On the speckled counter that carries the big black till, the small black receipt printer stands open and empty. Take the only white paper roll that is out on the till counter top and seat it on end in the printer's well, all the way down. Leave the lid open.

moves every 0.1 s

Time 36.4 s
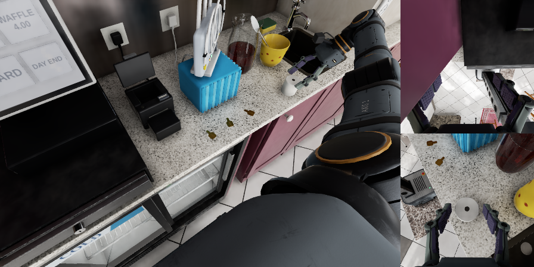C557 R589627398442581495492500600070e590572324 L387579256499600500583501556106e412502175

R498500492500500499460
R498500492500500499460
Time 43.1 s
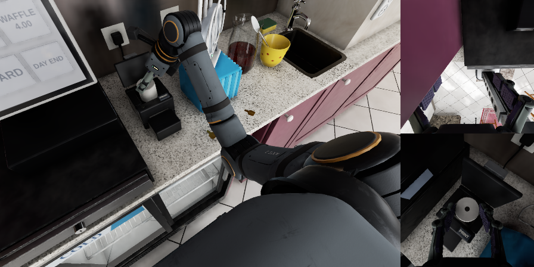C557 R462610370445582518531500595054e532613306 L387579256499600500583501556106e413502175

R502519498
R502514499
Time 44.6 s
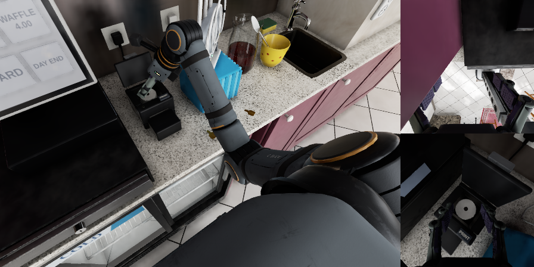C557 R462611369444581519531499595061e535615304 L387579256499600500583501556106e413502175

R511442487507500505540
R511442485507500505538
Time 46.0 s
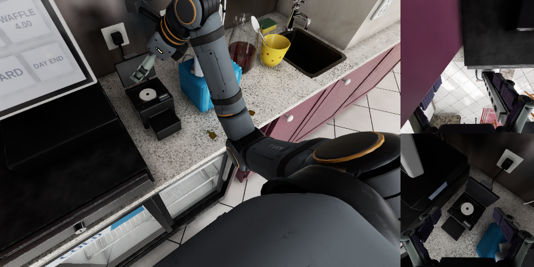C557 R466588364439575527531492595106e535611311 L387579256499600500583501556106e412502176

hold
hold
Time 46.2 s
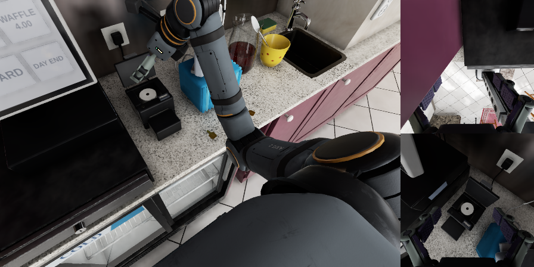C557 R466588364439575527531492595106e535611311 L387579256499600500583501556106e412502176

done
